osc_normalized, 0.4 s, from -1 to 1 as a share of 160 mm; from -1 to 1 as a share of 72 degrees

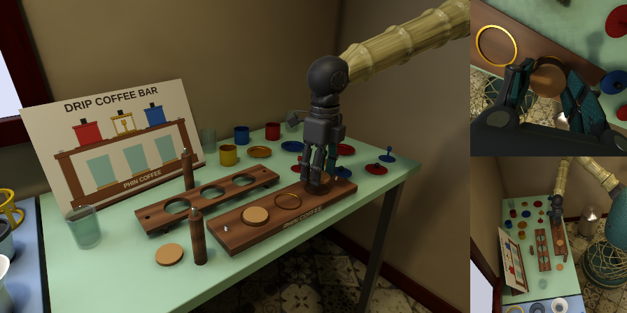R 593 -140 77, -1 0 -100, 15 -99 0, 54. Camera 210 367 433, 74 -50 -45, -58 -82 -3

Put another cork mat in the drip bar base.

[0.001, -0.005, -0.044, 0.000, 0.000, 0.000, 0.12]
